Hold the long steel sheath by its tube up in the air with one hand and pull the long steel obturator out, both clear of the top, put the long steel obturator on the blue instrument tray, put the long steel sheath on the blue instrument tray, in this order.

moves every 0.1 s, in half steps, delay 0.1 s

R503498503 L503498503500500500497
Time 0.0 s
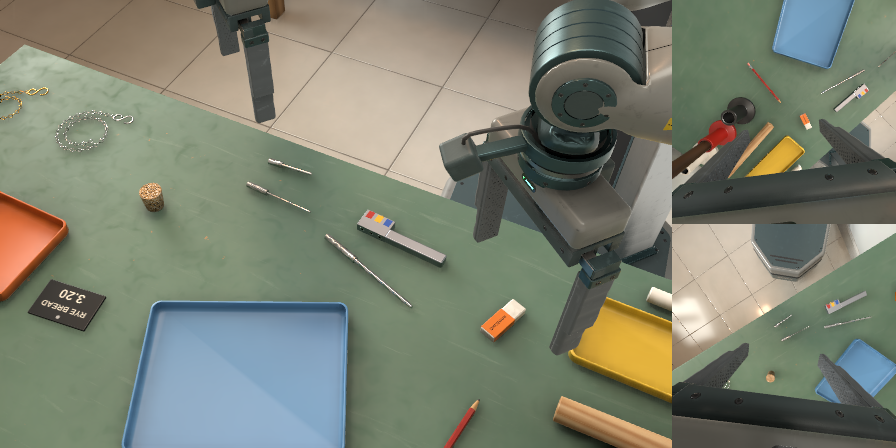C552 R463660431500600500539500408128e467604516 L536654349500600500461500592128e620599338

L499500506498504501500
L493506511498508504489
L485516520496518508500
R500498503 L475530533496530514488
L468542544495542517500
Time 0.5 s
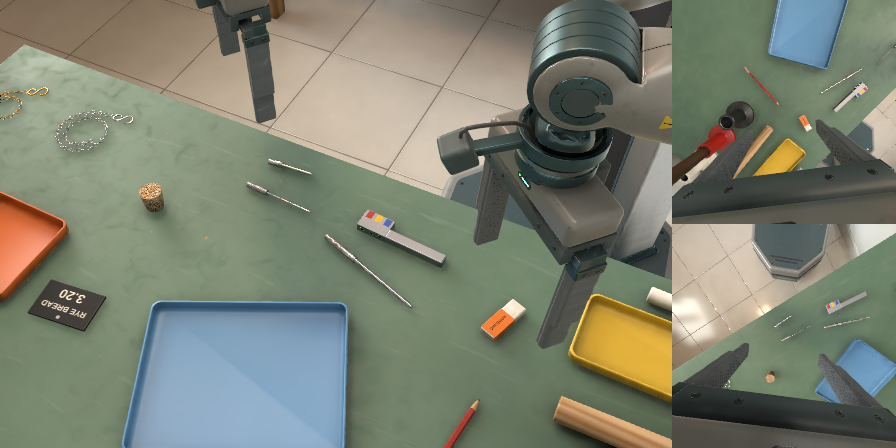C552 R463660431500600500539500408128e467604516 L534657351496600499469500595104e620600338

L462552552496550521488
L457556555496554524500
L456558557497556525488
L454556558500556526500
L456556557503556526489
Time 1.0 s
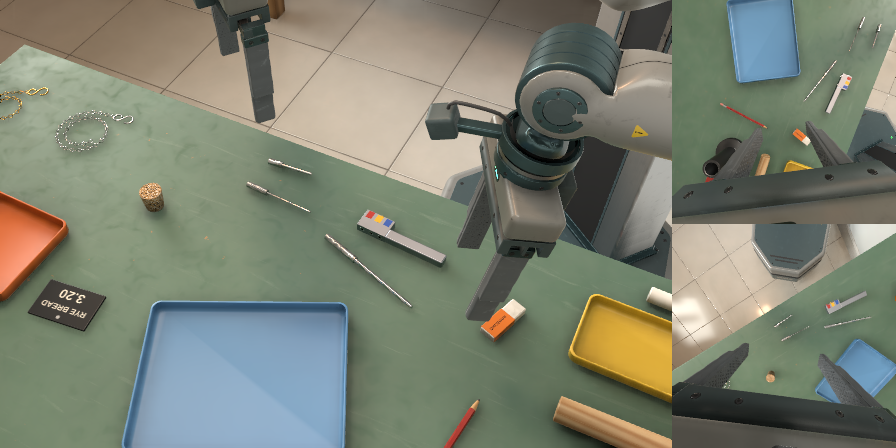C552 R463660431500600500539500408128e467604515 L525669362480598501508500600080e620605337

L453558556506558526500e496522498
L456558557507558525488
L454560558509558524500
L456560557512556524490
L456572554513554523500
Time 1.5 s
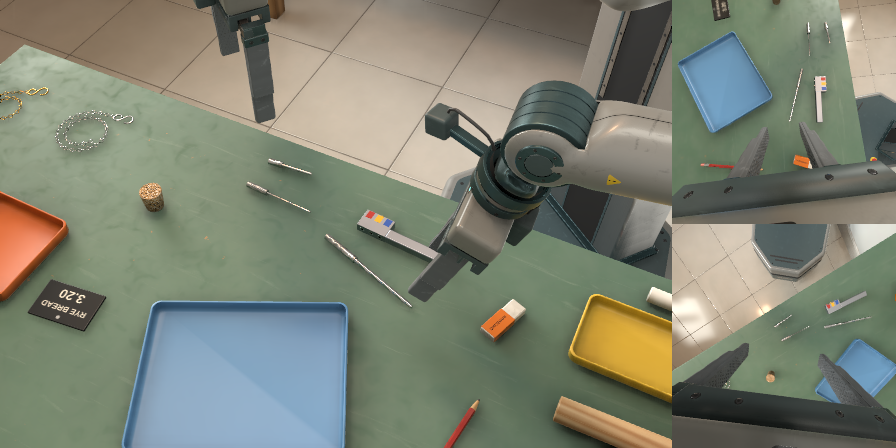C552 R463660431500600500539500408128e467604515 L515683374467593519549500587047e618610337

L459586548514550520497
L467586539513540516500
L476572530509528511500e460526499
L487546519505516506500
hold
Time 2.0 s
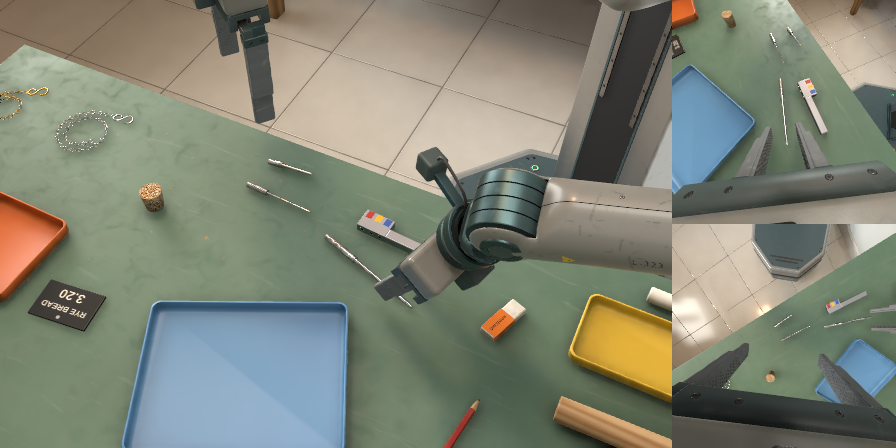C552 R463660431500600500539500408128e467604515 L508699382466587536572500570044e611617337

L501506504
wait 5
L501496504
hold
L501496504
hold
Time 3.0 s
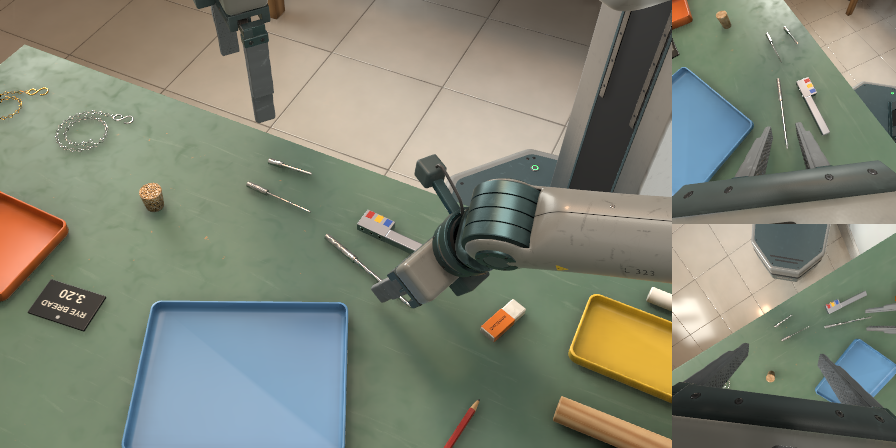C552 R463660431500600500539500408128e467604516 L508700383466587536572500569044e611617337

hold
L503498503498500501495
L503502503
L503506503500500500494
L500510503
L500512503500500500495
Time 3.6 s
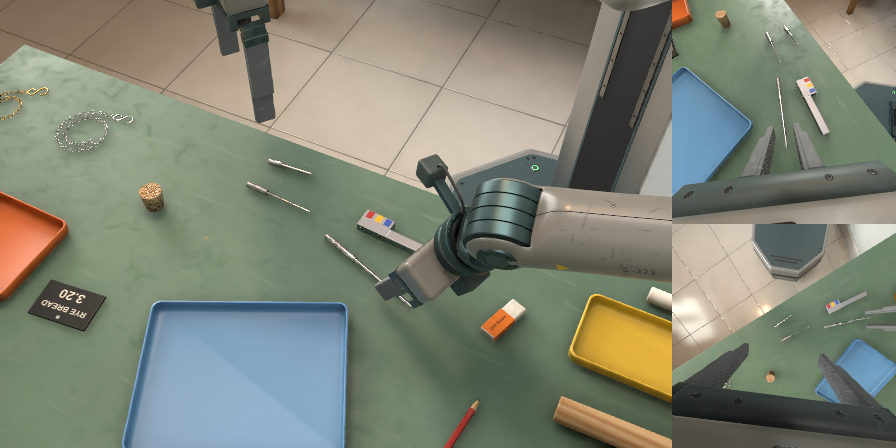C552 R463660431500600500539500408128e467604515 L509701383466587536572500569034e610617337

L500512503
L501512502500498500497
L500512503
L501512502
L501512504
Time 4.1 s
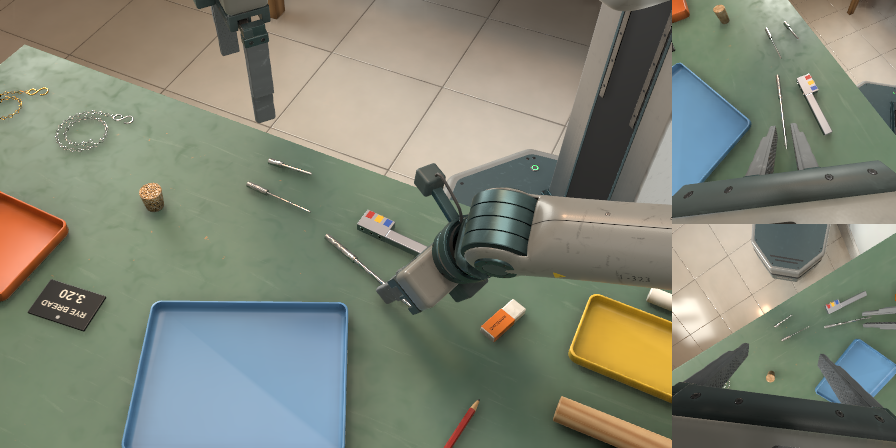C552 R463660431500600500539500408128e467604515 L508704383465587536572500570026e610618337

L503510503
L500508503
L501506502
L500504503
L501498502
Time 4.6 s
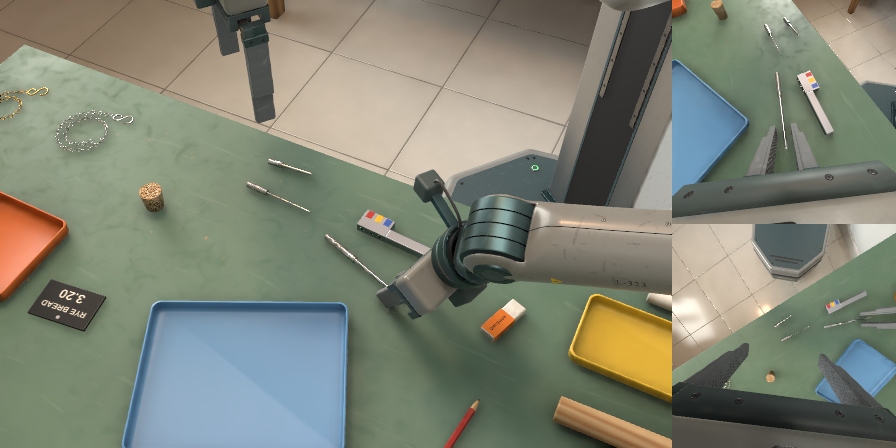C552 R463660431500600500539500408128e467604515 L508706383465587536572500570026e609619337

hold
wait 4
L501498504500500500474
hold
hold
L501498502498500501500
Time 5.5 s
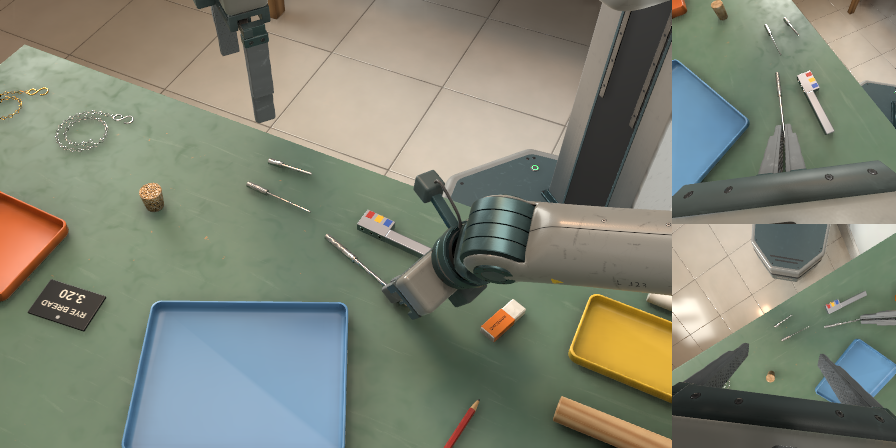C552 R463660431500600500539500408128e467604515 L508706383465587536572500570005e609619337

hold
hold
hold
R506498498502506499497 L500488503
R512500493502512496488 L501474502
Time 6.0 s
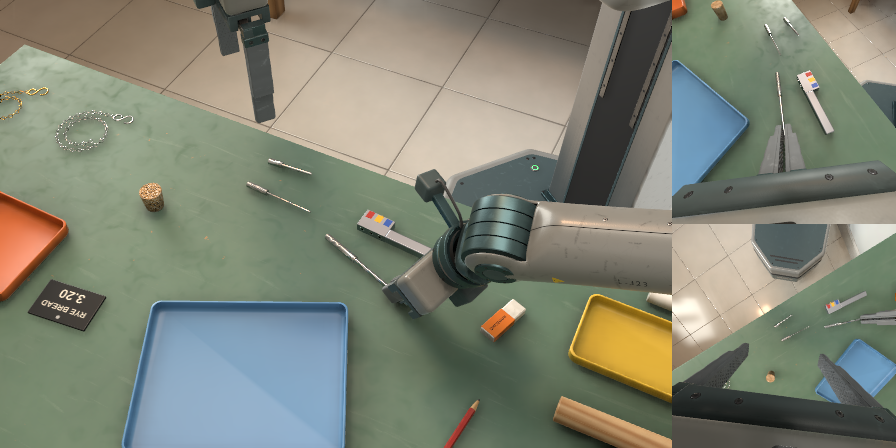C552 R463660431500600500539500408125e467604515 L509706383465587536572500570005e610619337

R522500482504526492500 L502448499500502500500
R530502473503538487489 L504424489500506500500
R539502463503548485500 L509408472500516500500
R544504456502554480489 L512402454502524499500
R547504454502558480500 L515406442502530499500
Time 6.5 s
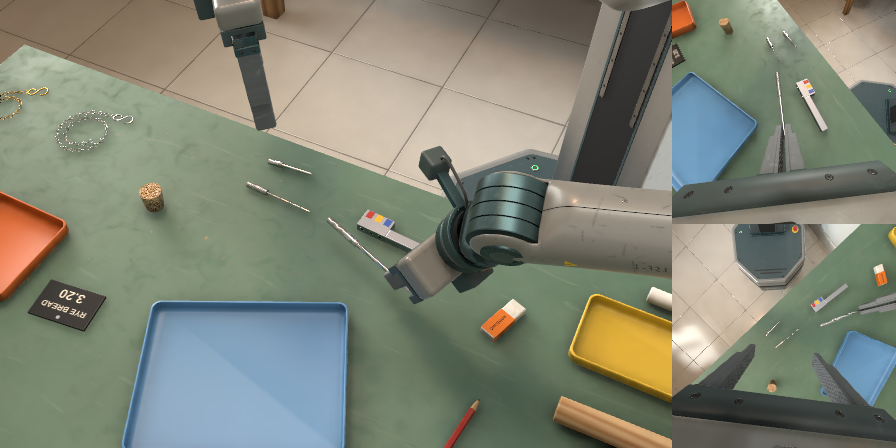C552 R469661424510599502512500401094e470606508 L510691378468587538577500564005e613615337

R547504454499558480489 L515414439502530499500e496476501
R547504454496558480500 L512434449500526500500
R549504455495558481489 L508452465500518500500
R549504455494560479500 L505474483
R547504454492560481489 L503488495500504500500
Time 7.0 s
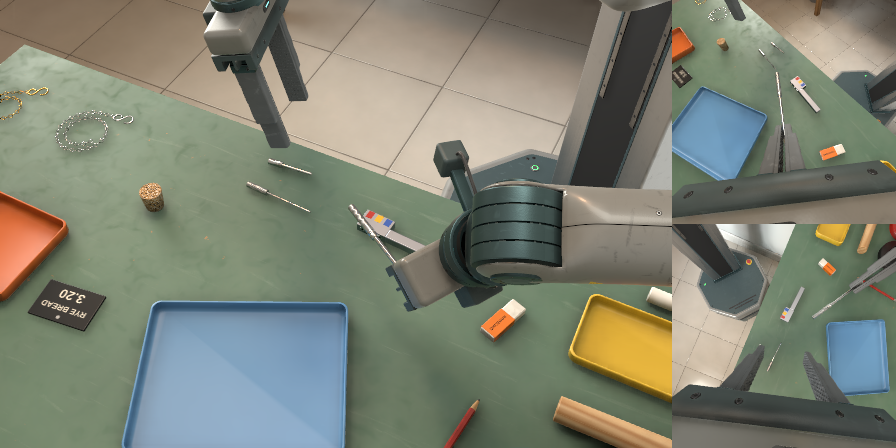C552 R479662414524597492468500405072e473610503 L511678368475587544586499550005e613612337

R546504455489560480500
R546504455488558482489
R547504457486558483500
R549506452486558483491
R549518450486556486500
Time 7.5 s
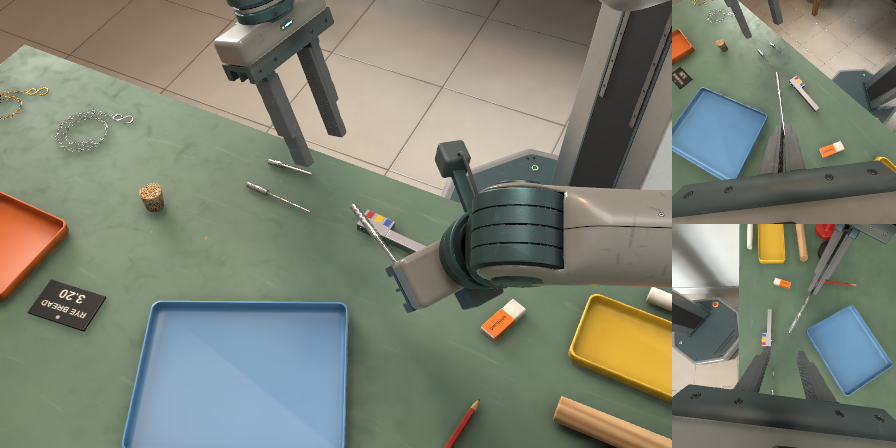C552 R489664403528592473431500428041e471616506 L512678368475586544587499550005e613612337

R548528448486550489497
R542536456488538492500
R532534466491526495500
R518522481495514497500
R509510492
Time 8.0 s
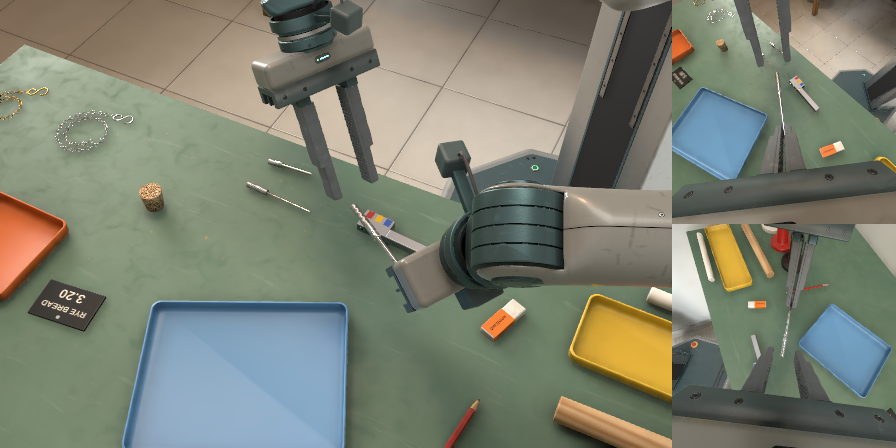C552 R497670394524588459414500449038e471622506 L512678368475586544587499550005e613612337

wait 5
R501496504
hold
hold
R503500503
R503506500
R506516498
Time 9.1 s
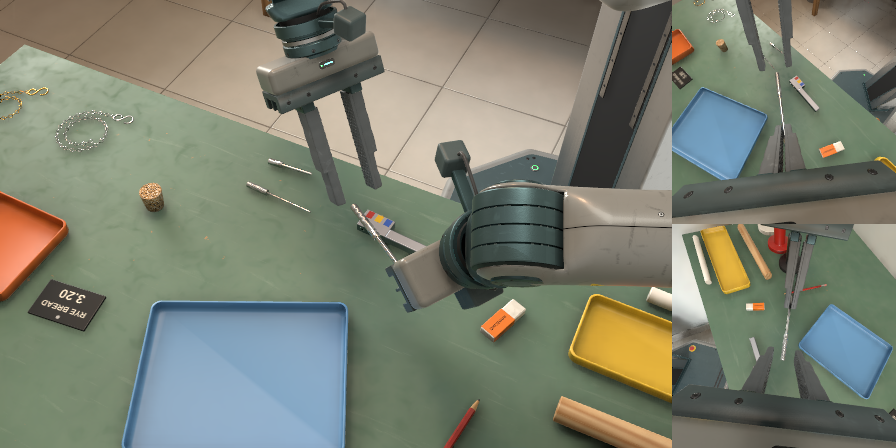C552 R497671393524588458413500450038e471623506 L512678368475586544587499550005e613612337

R508524494
R508530494
R508532494499500498500
R506526495
R505516496
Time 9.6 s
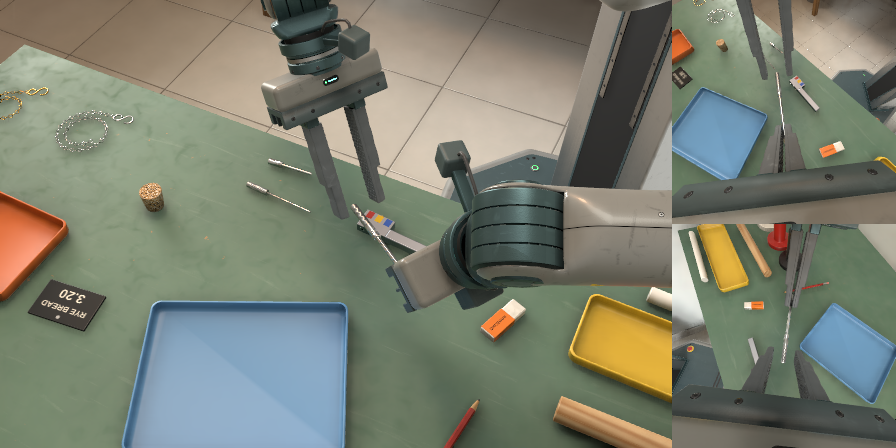C552 R498677392525587458414500450038e472627504 L512678368475586544587499550005e613612337

R504506499
hold
hold
hold
R500498503498500501462
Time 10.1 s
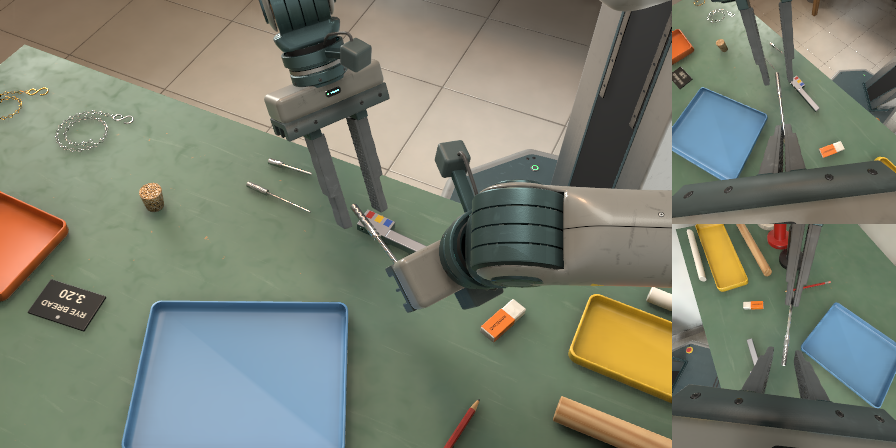C552 R499678391525587458414500450038e472627504 L512678368475586544587499550005e613612337

hold
hold
hold
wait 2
R499498508
R494498515
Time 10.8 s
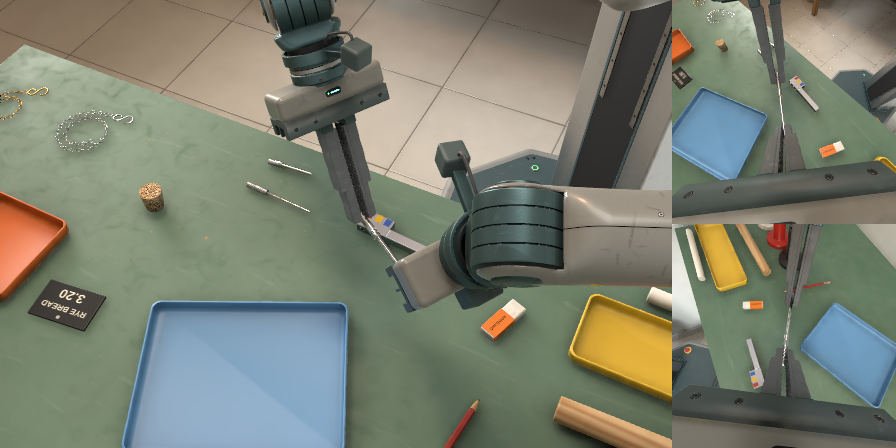C552 R498678391524587457413500450007e472627504 L512678368475586544587499550005e613612337

R486496530
R477496545
R467496561
R460498571
R455498578
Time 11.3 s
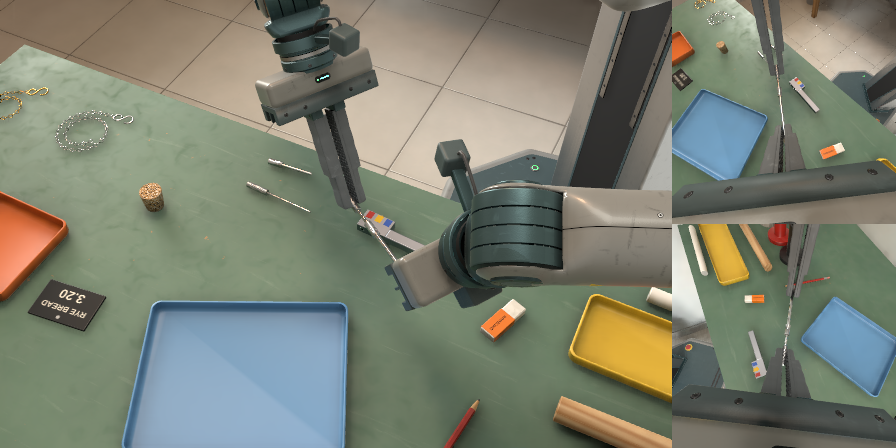C552 R494678399524587457413499450007e468628513 L511677368475586545587499550005e613612337

R453498582503500500500
R453496582
R453496582
R460496574
R465496567
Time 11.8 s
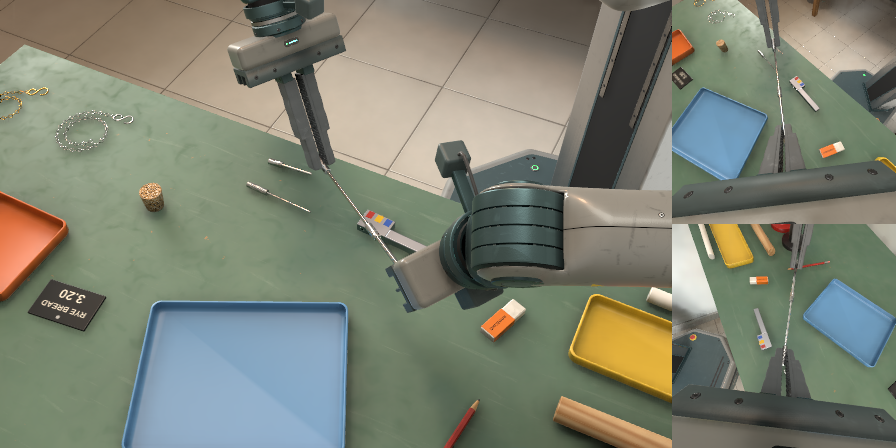C552 R484678416524587457413500450007e463629529 L512678368475586544587499550005e614612337

R472498551
R481496536
R491498520
hold
hold
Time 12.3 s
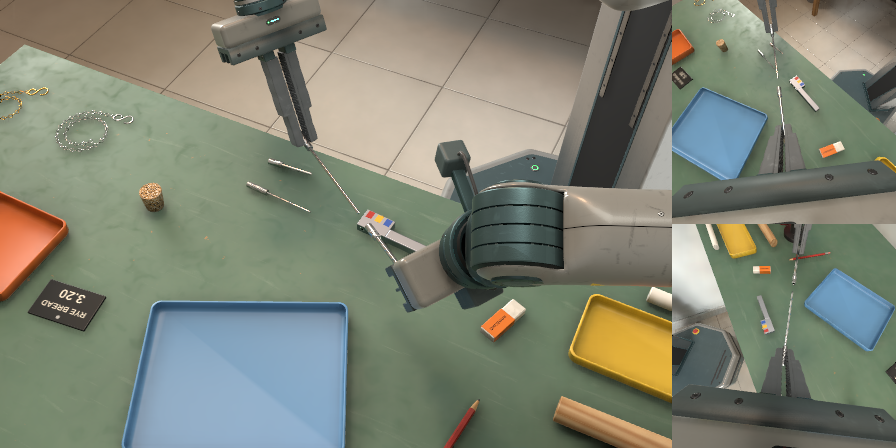C552 R480678423524587458413500450007e462629536 L512678368475586544587499550005e614612337

hold
R502500493500504500500
R500502482500510500500
R500508462500518500500
R497512443500526500500
R497518420498536501500
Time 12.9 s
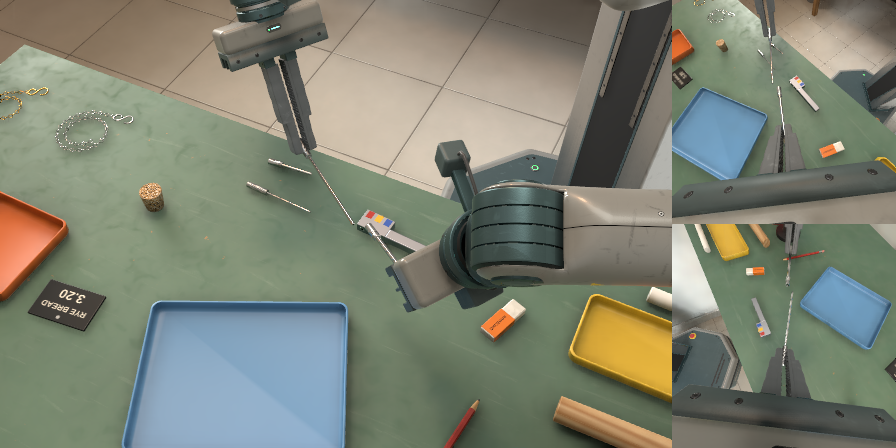C552 R480680417521587456409501458007e463629532 L512678368475586544587499550005e614612337

R496520406498544501500
R496522397498548501500
R495522396498548501500
R497524394498550501500
R495524393498550501500
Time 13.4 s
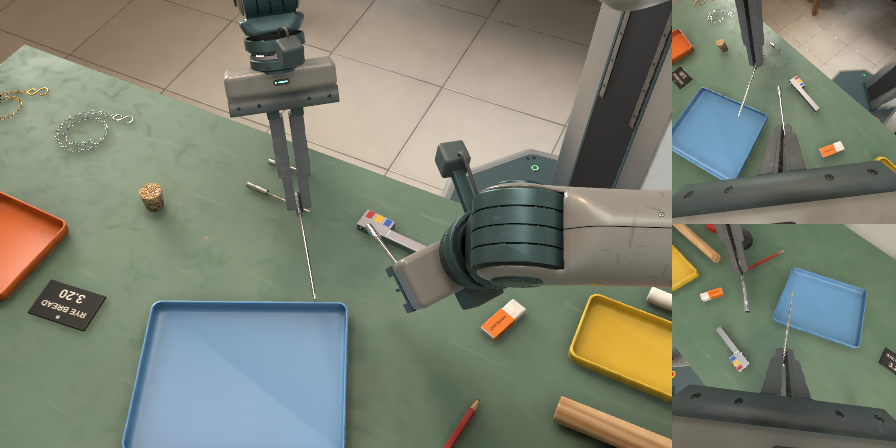C552 R478685396506588452401501490007e468630513 L512678368475586544587499550005e613612337

R495524393497550503500
R494528394497548503500
R496538400498548501500
R497548407498544501500
R498560424500536503500
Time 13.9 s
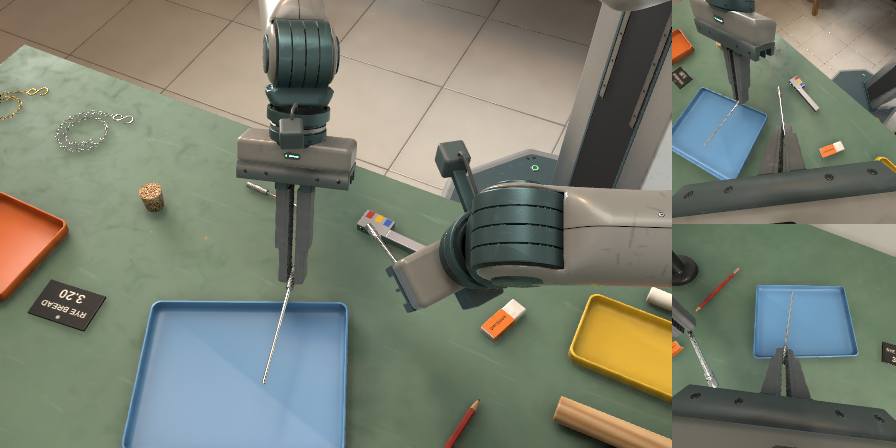C552 R477693373489588453403501525007e482631490 L512678368475586544587499550005e613612337

R499564444498526504500
R498556468497516503500
R497542487498510501500
R499526498
R501512502
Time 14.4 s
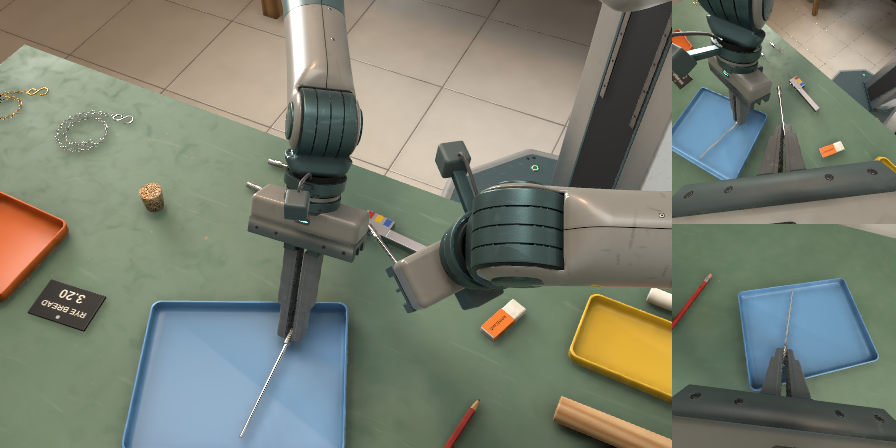C552 R476704365482587455407500538007e491637481 L512678368475586544587499550005e613612337

hold
R503500503500500500519
hold
hold
hold
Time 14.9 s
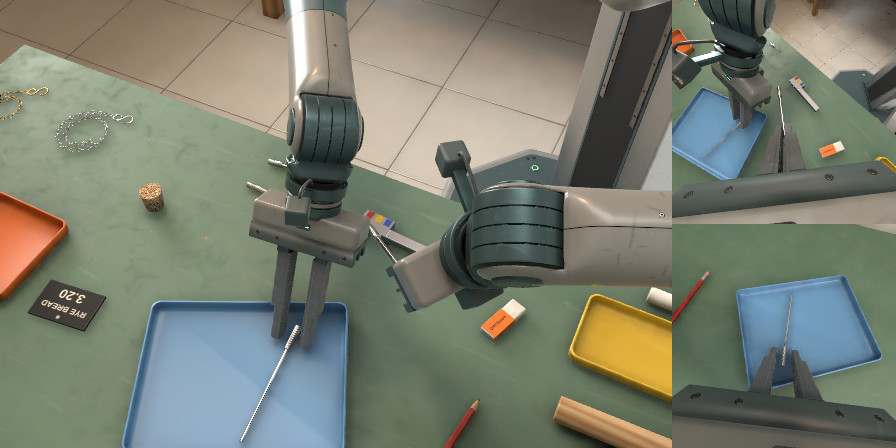C552 R476705365482587455407500538026e492637480 L512678368475586544587499550005e613612337

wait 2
R501484504
R499468506
R492442519
R486428537
R472428567498500501500
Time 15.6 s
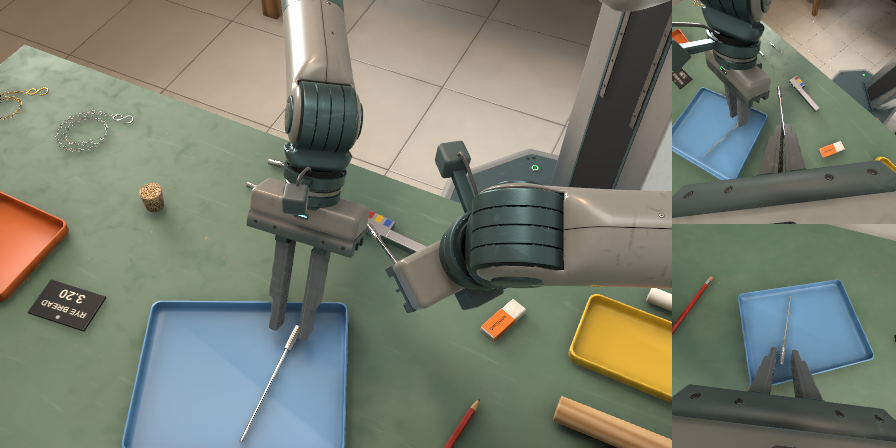C552 R475697367482587455407500538026e488633483 L512678367475586544587499550005e613612337

R461444591
R450458610
R448466620
R446470621
R449472618
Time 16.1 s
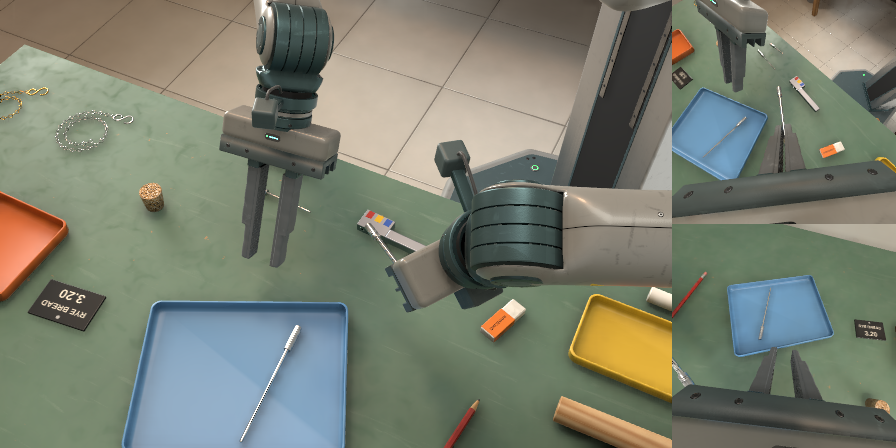C552 R466688389481587454407499538026e472629505 L512678368475586544587499550005e613612337

R453476607
R461480591500498500500e464488586
R474486563
R485490538 L500498503
L494500502498496501500
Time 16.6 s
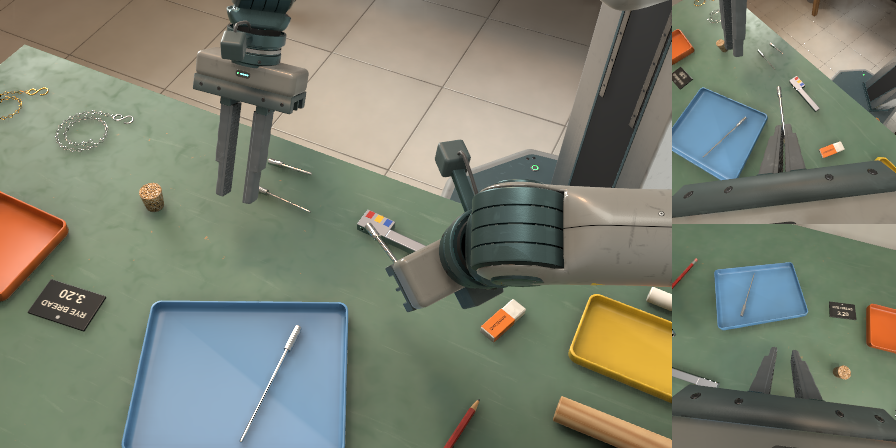C552 R458684406481586453407500537026e465626522 L512678368475586544587499550005e613612337

L484502500498492501500
L462508500500482500500
L436516498500470500500
L407524496500456500500
L388530493498444501500e427496505
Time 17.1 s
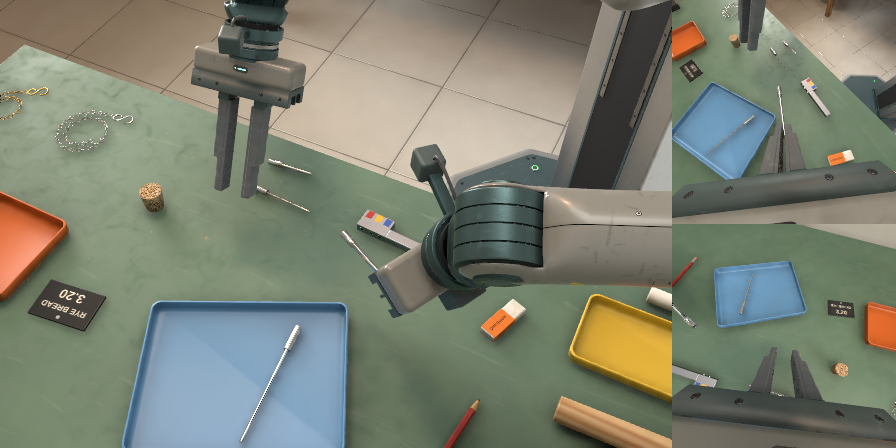C552 R458684407481587454407500537026e465626523 L502681367469587539578499563005e608612337

L377532494498440501500
R503498503 L374534494498438501500
L373538493500438503500
L376546493500438503500
L388562493500444503500e395512526
